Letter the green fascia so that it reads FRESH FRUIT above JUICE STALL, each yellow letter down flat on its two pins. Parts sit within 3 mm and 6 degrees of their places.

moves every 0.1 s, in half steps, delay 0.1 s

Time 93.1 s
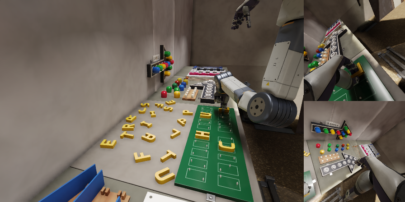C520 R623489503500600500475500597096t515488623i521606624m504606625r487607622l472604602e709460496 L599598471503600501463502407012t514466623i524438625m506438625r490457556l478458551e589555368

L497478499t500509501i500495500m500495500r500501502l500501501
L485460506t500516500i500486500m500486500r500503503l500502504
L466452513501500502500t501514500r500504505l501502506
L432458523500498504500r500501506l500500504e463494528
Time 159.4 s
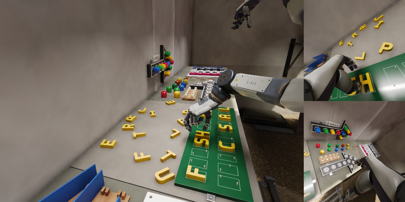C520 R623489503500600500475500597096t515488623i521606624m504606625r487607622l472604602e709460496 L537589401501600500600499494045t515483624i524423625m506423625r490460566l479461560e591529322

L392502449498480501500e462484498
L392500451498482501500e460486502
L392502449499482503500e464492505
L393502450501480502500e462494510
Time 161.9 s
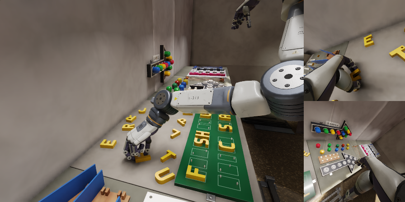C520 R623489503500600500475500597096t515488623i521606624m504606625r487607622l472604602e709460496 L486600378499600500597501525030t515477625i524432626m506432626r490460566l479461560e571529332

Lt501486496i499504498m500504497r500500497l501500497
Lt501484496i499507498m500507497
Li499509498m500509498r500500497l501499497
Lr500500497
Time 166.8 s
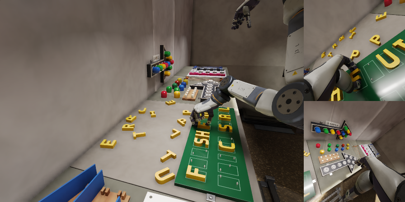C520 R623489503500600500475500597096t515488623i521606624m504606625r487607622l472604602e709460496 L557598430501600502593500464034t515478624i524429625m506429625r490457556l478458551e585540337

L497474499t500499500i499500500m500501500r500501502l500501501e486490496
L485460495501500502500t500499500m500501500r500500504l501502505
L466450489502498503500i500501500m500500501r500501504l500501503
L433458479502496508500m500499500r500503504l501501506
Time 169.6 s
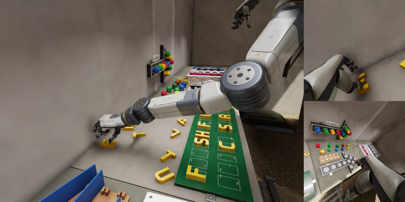C520 R623489503500600500475500597096t515488623i521606624m504606625r487607622l472604602e709460496 L450595399458591507589542484036t515479624i524428625m506428625r490460566l479461559e558532351

L512506498
L522504494e514502480
L530504492
L538504490t499504501
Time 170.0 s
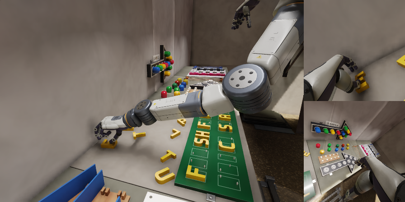C520 R623490503500600500475500597096t515488623i521606624m504606625r487607622l472604602e709460496 L454596399458591507589542484032t516475624i524428625m506428625r490460566l479461559e560533349

L541502491t499505501
L542502490t499506501
L538502490t499507501
L530504492
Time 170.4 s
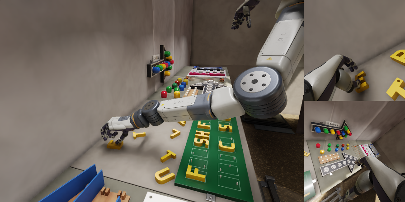C520 R623489503500600500475500597096t515488623i521606624m504606625r487607622l472604602e709460496 L461596397458591507589543484033t515476624i524428625m506428625r490460566l479461559e566534343

L519502494t499509501i500498500m500498500
L511492496
L505482497501500497500t500513500i500495500m500495500
L502478499498500485500t500514500i500494500m500494500
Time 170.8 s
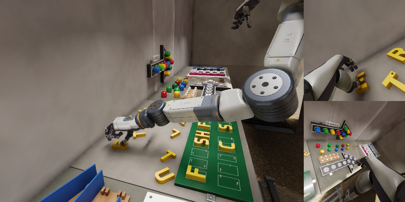C520 R623489503500600500475500597096t515488623i521606624m504606625r487607622l472604602e709460496 L464595396458591507589542484040t515482625i524426625m506426625r490460566l479461559e567533341

L501480502497500470500t500508500
L502486503492500458500t500506500i500491500m500491500
L504496502492500454500t500501500
L504504502492500454500t501502500i500493500m500493500e413396517
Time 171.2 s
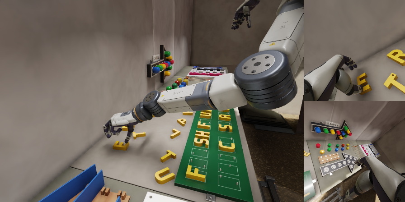C520 R623489502500600500475500597096t515488623i521606624m504606625r487607622l472604602e709460496 L465592396477597504596524484060t515493625i524418626m506417625r490460566l479461559e553516337

L504508502492500458500
L501506502496498472500
hold
hold
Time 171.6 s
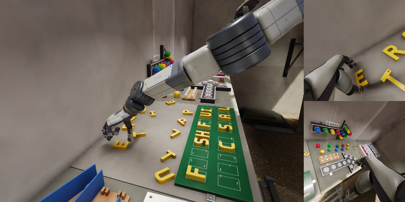C520 R623490503500600500475500597096t515488623i521606624m504606625r487607622l472604602e709460496 L466593396499600500599501484066t515494625i524413626m506413625r490460566l479461559e543505342

hold
hold
L503516501499504498500
L505530501499508498500
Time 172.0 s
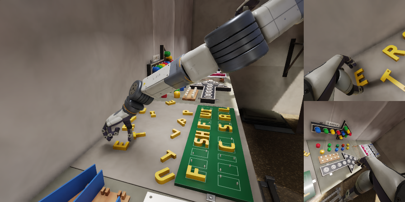C520 R623489503500600500475500597096t515488623i521606624m504606625r487607622l472604602e709460496 L466594396500600500599500483066t515494625i524413626m506413625r490460566l479461559e543505342

L505536501499508498500
L503532501500506500500t500495500i500505500m500506500
L500524500t500489500i500512500m500512500
L500516500
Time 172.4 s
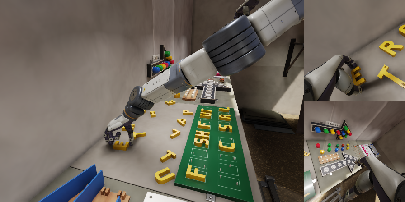C520 R623489503500600500475500597096t515488623i521606624m504606625r487607622l472604602e709460496 L467600396500600500598499479057t515490625i524418626m506418625r490460566l479461559e543508344

Lt500491500i500505500m500505500
Lt500498500i499501500m500501500
Lt501491499i499504499m500503499r500499498l500500499
Lt501485498i499508499m500507498r500500497l501500497
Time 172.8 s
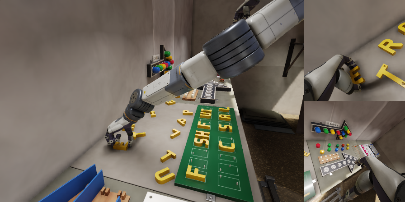C520 R623489503500600500475500597096t515488623i521606624m504606625r487607622l472604602e709460496 L467601397500600500598500479051t515488625i524421625m506421625r490460565l478461559e544509345

Lt501483498m500508498
L499498498t501482497i499510499m500509498r500500497
L499488498t501482497r500500497l501500498e495486496
L503470498l500500498e496472484
L513450499m499509498r500500497l500500498e501458469
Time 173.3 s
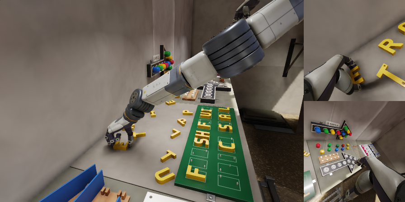C520 R623489503500600500475500597096t515488623i521606624m504606625r487607622l472604602e709460496 L467599396500600500598500479050t515487624i524422625m507422625r490460561l479461555e543507344

L540448493500502500500l500500498e526478448
L573456486500504500500e563518429
L600472477502506499500r500499498l500499498e599552418
L610482474502506499500e617570426
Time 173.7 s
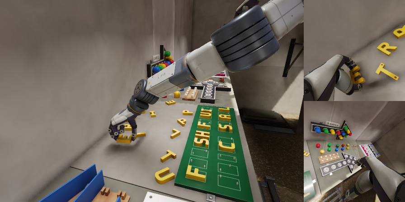C520 R623489503500600500475500597096t515488623i521606624m504606625r487607622l472604602e709460496 L478590394500600500597500477050t515487624i524422625m506422625r490460559l479460553e553508331

L611494476e617566442
L612500478500506500500r500499498l500499499e619560455
L611500480500506500500e620550464
L612500478501506497500e620540468
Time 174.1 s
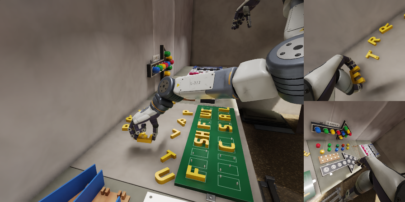C520 R623489503500600500475500597096t515488623i521606624m504606625r487607622l472604602e709460496 L497589390500600500596500474050t515487624i524422625m506422625r490459557l478459552e576520321

L612500478501506497500t500482498r499498499l500499499e619530474
L613502477501506497500e624524480
L612502478502506499500e625516484
L612504478500506500500
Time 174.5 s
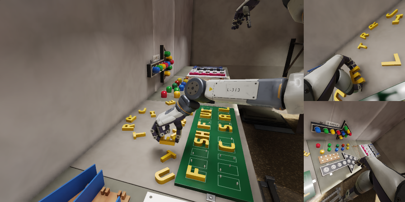C520 R623489503500600500475500597096t515488623i521606624m504606625r487607622l472604602e709460496 L521589385501600501595499470050t515487624i524422625m506422625r490457556l478458551e599525317

L605508479500506500500
L591512482
L568518486501504497500
L545522490
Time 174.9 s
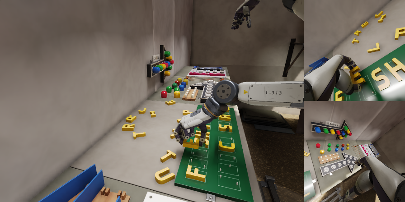C520 R623489503500600500475500597096t515488623i521606624m504606625r487607622l472604602e709460496 L537591381500600501594500467050t515487624i524422625m506422625r490457556l478458551e617522314

L523518496
hold
hold
hold
